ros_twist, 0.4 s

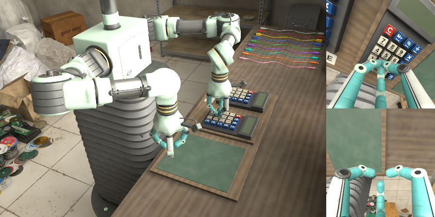R 425 -307 119, 0 0 -100, -51 -86 0, 26, tips 0 -21 132, 19 11 132, -18 10 133. L 465 16 57, 0 0 -100, 88 -47 0, 0, tips 0 7 146, 6 -2 146, -5 -2 146. Base. Camera 769 -891 744, -43 70 -57, 88 48 -8

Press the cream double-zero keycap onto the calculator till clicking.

right_twist: {linear: {x: -0.003, y: 0.001, z: 0.002}, angular: {x: 0.00, y: 0.00, z: 0.00}}
right_gripper: {position: 0.027}
right_thumb: {thumb_x: 0.000, thumb_y: 0.000, thumb_z: 0.000}
right_index: {index_x: 0.000, index_y: 0.000, index_z: 0.000}
right_middle: {middle_x: 0.000, middle_y: 0.000, middle_z: 0.000}
left_twist: {linear: {x: -0.062, y: 0.001, z: -0.005}, angular: {x: 0.00, y: 0.00, z: 0.00}}
left_gripper: {position: 0.033}
left_thumb: {thumb_x: 0.000, thumb_y: 0.000, thumb_z: 0.000}
left_index: {index_x: 0.000, index_y: 0.000, index_z: 0.000}
left_middle: {middle_x: 0.002, middle_y: -0.002, middle_z: 0.000}
cmd_vel: {linear: {x: 0.000, y: 0.000}, angular: {z: 0.000}}
